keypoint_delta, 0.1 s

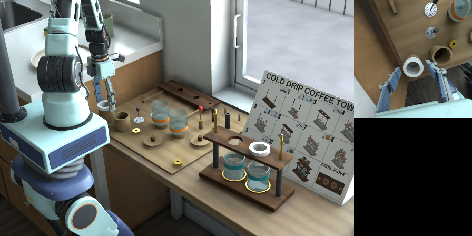R -319 1055 1843, -1 100 0, 61 1 -79, 80. Base. Camera 1881, -2 53 85, 100 4 0

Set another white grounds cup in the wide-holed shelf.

R499500499519500477482500524
